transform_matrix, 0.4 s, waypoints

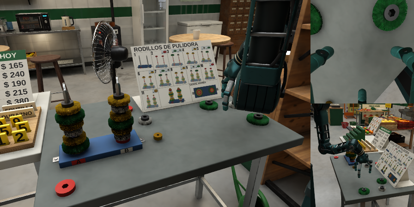R 262 -274 104, 0 1 -100, -91 42 0, 116, tips 0 -66 152, 57 33 153, -57 33 152. Base. Camera -96 447 452, 67 -61 -42, -68 -74 -2
matrix: -0.424 -0.906 0.002 0.262 -0.906 0.424 0.014 -0.274 -0.013 0.004 -1.000 0.104; gripper: 0.116; thumb: 0.000 -0.066 0.152; index: 0.057 0.033 0.153; middle: -0.057 0.033 0.152
base: 0.000 0.000 0.000

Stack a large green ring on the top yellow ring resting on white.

matrix: -0.667 -0.745 -0.003 0.204 -0.745 0.667 0.002 -0.379 0.000 0.004 -1.000 0.046; gripper: 0.117; thumb: 0.000 -0.067 0.152; index: 0.058 0.034 0.152; middle: -0.058 0.034 0.152
